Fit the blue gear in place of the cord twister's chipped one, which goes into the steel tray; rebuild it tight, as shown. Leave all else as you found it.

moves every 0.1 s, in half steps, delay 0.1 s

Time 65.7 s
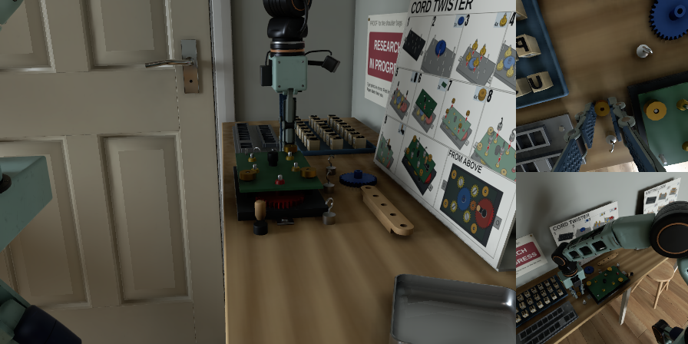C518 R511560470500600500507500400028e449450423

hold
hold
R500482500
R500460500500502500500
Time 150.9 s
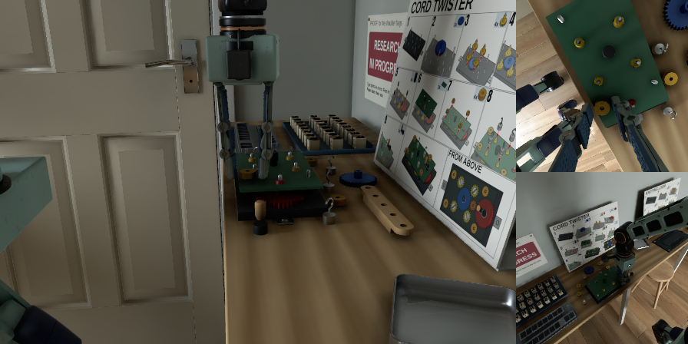C518 R492550416500600500597500478034e422430398

R500502500500610500500
R500500500500610500500
R500500500500612500500
R500500500500610502500
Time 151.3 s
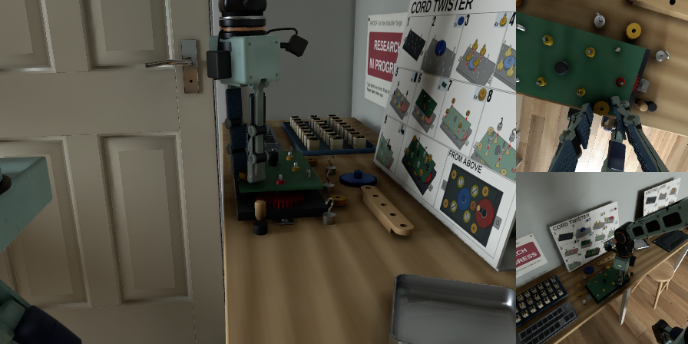C518 R492550416500600500547500412034e421430400

R500500500500610502500
R502500500500610500500
R500500500500610500500
R500500500500612502500
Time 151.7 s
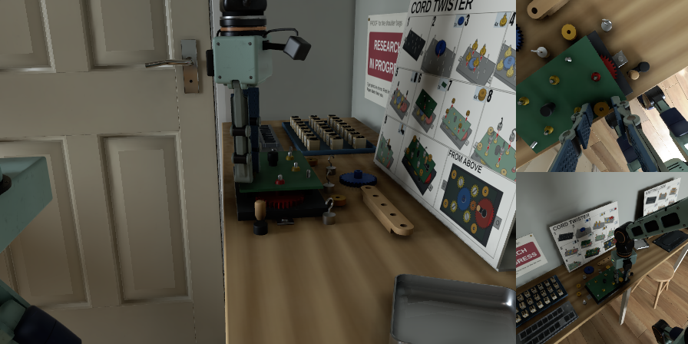C518 R492550416500600500466500406034e421430402

R500500500500610502500
R500500500498610500500
R500500500498610500500
R500500500500612500500
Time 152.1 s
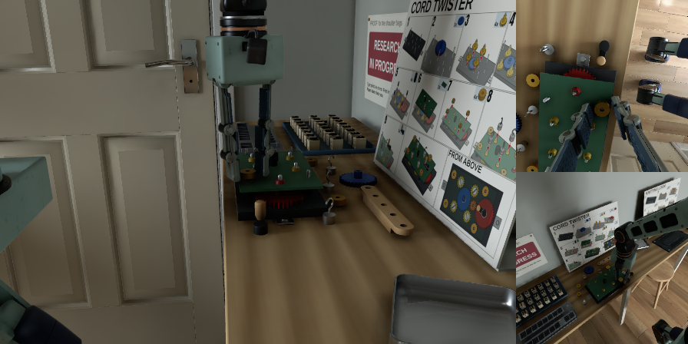C518 R492550416500600500407500463034e421430404

R500500500500612500500
R500500500500612500500
R500500500500610502500
R500500500500612502500
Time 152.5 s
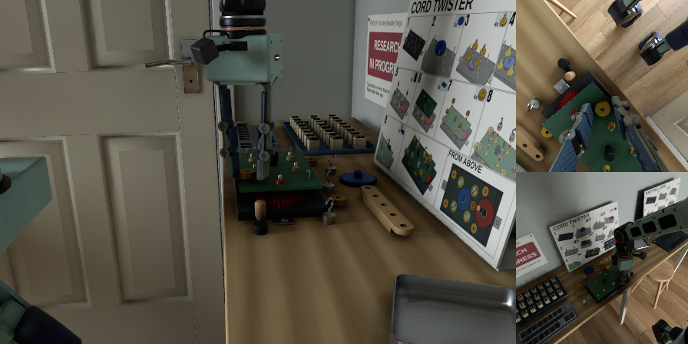C518 R492550416500600500411500545034e420430406

R500500500500586500479
R500500502500540500500
R500500500
hold
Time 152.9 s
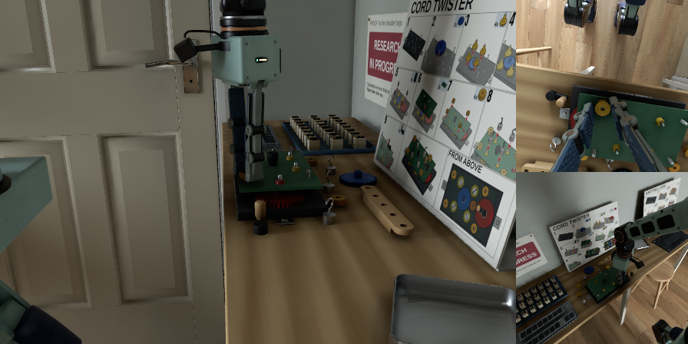C518 R492550416500600500452500588023e420430408

hold
hold
R502500498500474498500
R500500498500430498500
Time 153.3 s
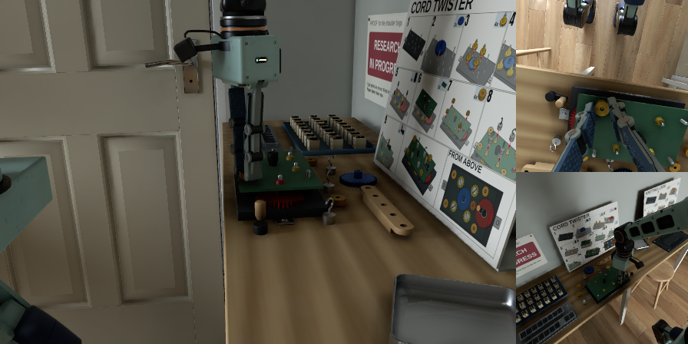C518 R492550416500600500452500588022e420430408

R500500498500400498500
R500500498500390498500
R500500498500388498500
R500500498500388500500
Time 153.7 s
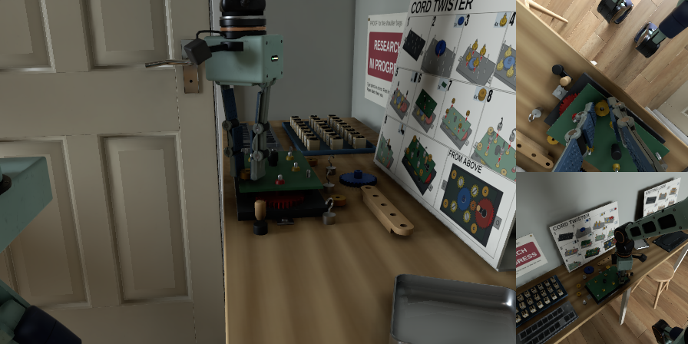C518 R492550416500600500408500540022e420430406

R500500500500390500500
R500500500500388498500
R500500498500388498500
R500500498500390498500
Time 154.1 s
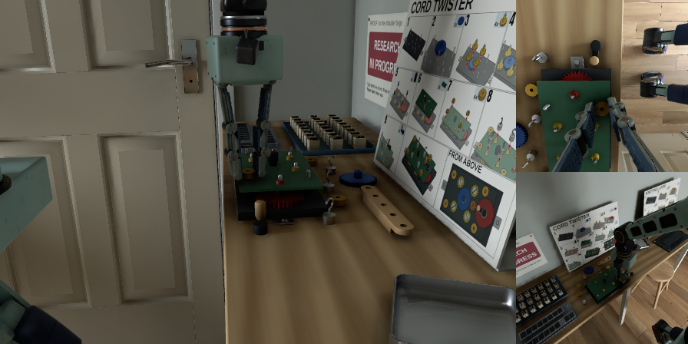C518 R492550416500600500409500457022e421430404

R500500498500390498500
R500500498500390500500
R500500498500388500500
R500500498500390500500
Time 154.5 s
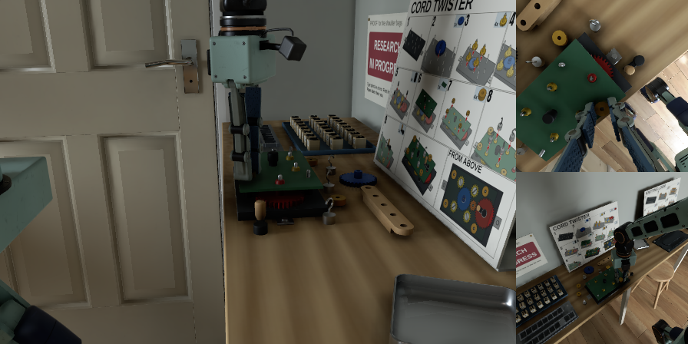C518 R492550416500600500472500404022e421430402

R500500498502390500500
R500500498502388500500
R500500498500388498500
R500500498500390498500
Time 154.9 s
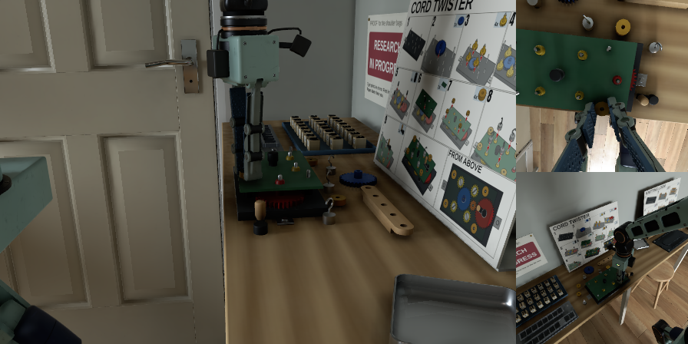C518 R492550416500600500553500415022e422430400

R500500498500388500500
R500500498500386500500
R500500498500388498500
R500500498500388498500
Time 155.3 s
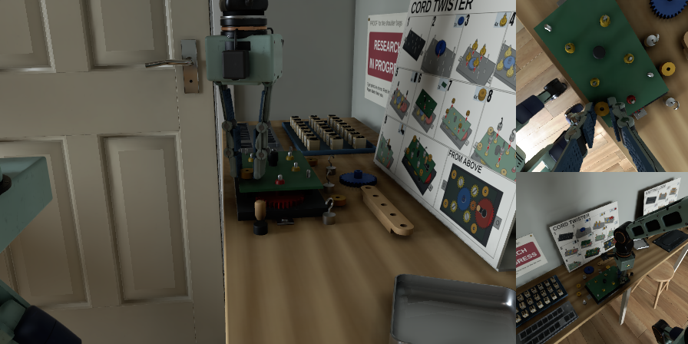C518 R492550416500600500599500483022e422430398

R500500498500388500500
R500500498500388500500
R500500498500388498500
R500500498502388498500
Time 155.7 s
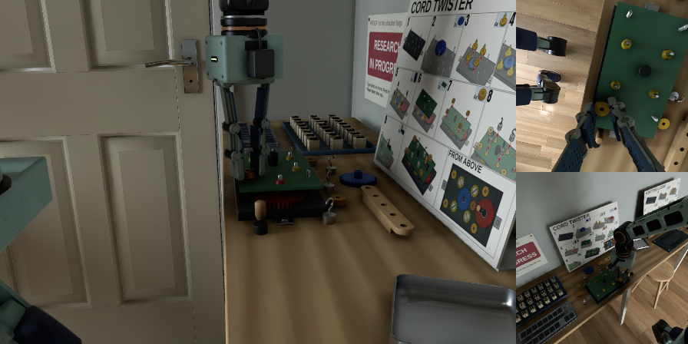C518 R492550416500600500578500563022e423430395

R500500498502416500500
R500500498500460500500
R500500498500490500500
hold
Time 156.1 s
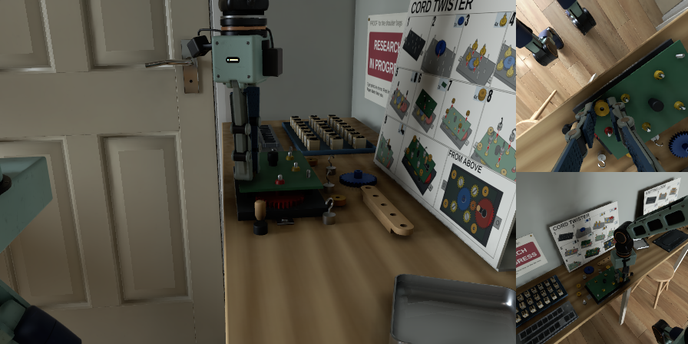C518 R492550416500600500529500596022e423431394

hold
R500500498500502500512
hold
hold
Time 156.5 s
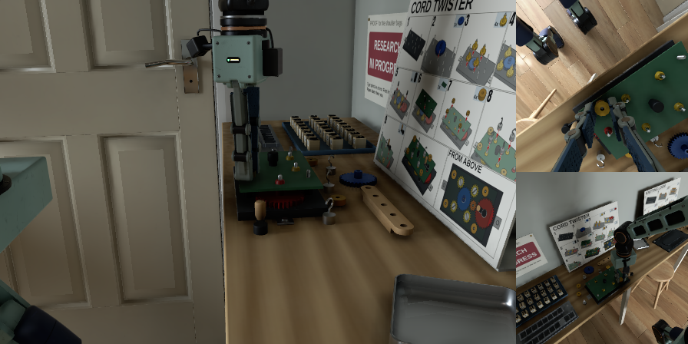C518 R492550416500600500528500596027e423431393

hold
R500500502500526500500
R500500500500570500500
R500500500500600500500
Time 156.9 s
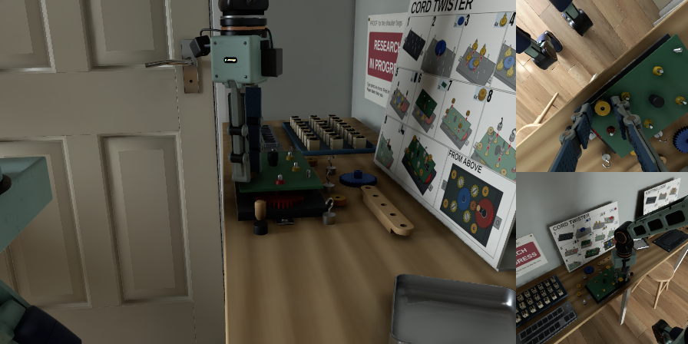C518 R492550416500600500543500590034e423431394

R500500500500610500500
R500500500500610502500
R500500500498610502500
R500500500498612500500
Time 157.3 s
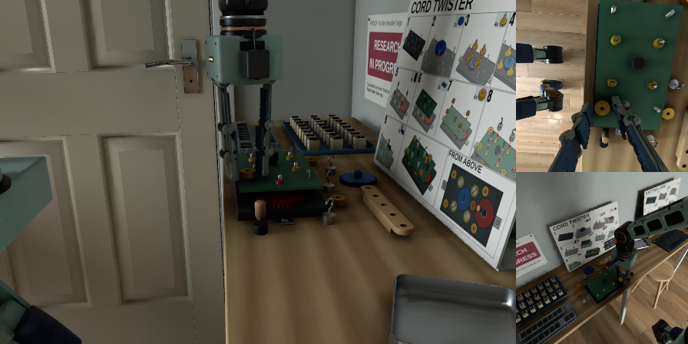C518 R492550416500600500596500530034e422430396

R500498502500610500500
R500498500500610500500
R500500500500612502500
R500502500500612502500
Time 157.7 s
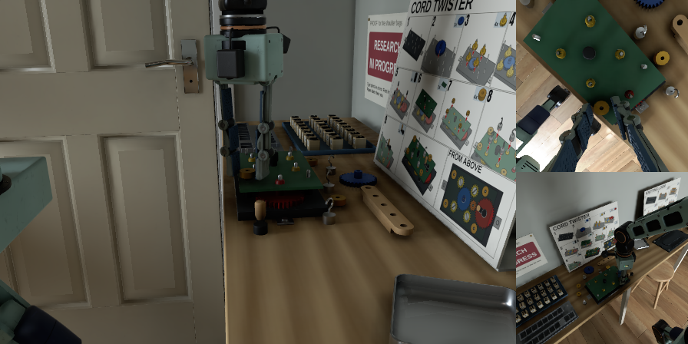C518 R492550416500600500586500449034e421430399

R500502500500612500500
R500500500500610500500
R500498500500610502500
R500500500500610502500
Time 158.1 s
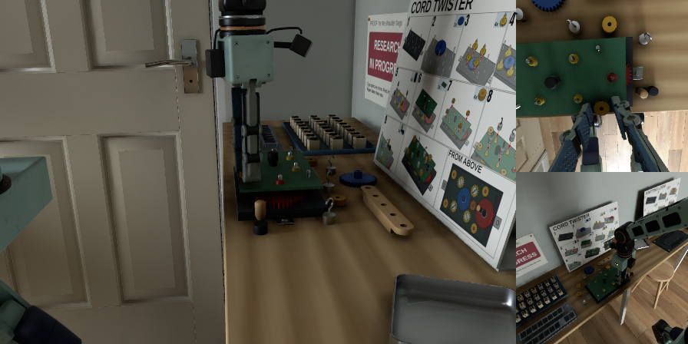C518 R492550416500600500518500402034e421430401

R500502500498612500500
R500500500498610500500
R500500500500610500500
R500500500500612500500
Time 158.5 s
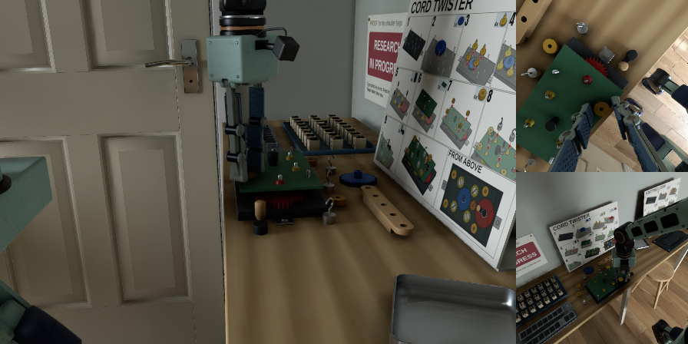C518 R492550416500600500438500421034e421430403

R500500500500610502500
R500500500500610502500
R500500500500614500500
R500500500500610500500
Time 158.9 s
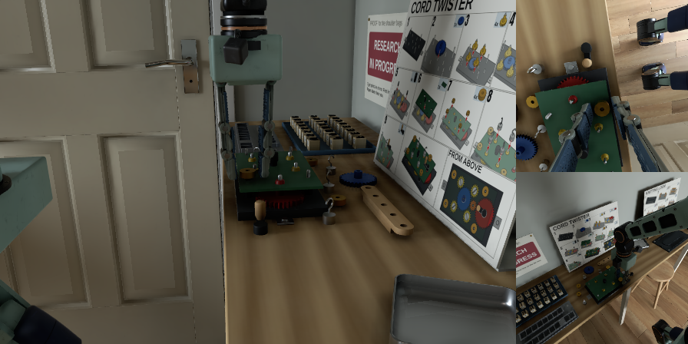C518 R492550416500600500400500494034e421430405

R500500500500610500500
R500500500500610500500
R500500500500612500500
R500500500500586502479
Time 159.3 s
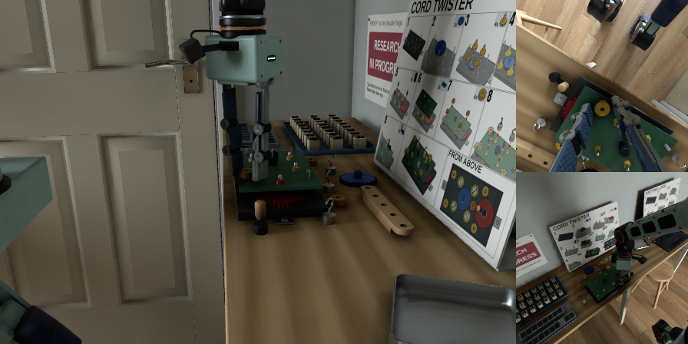C518 R492550416500600500430500571034e420430407

R500500500500540502500
hold
hold
hold
